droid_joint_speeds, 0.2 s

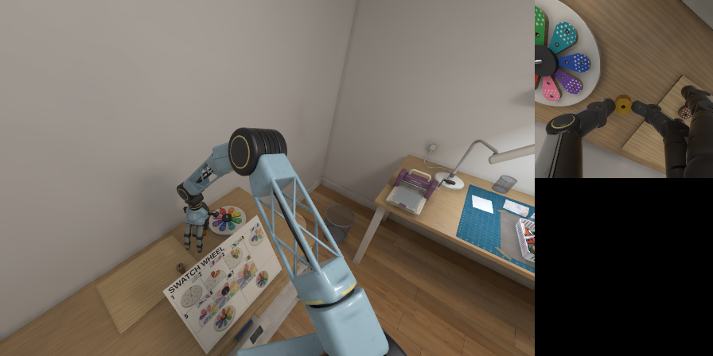R joints -14 57 23 84 -27 44 -109, 732 375 891, 0 1 -100, -92 40 1, 24, tips 0 -25 175, 30 96 176, 0 22 177, -30 95 176. Torso joints 593. Base. Camera 25 187 1756, 77 -15 -63, -19 -98 0

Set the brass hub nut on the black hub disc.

[0.31, 0.14, 0.04, -0.30, -0.03, 0.15, -0.42, 0.94, 0.000, 0.000, 0.000, 0.000, 0.000, 0.000, 0.000, 0.000, 0.000, 0.000, 0.000, 0.000, 0.000, 0.000, 0.000, 0.00]
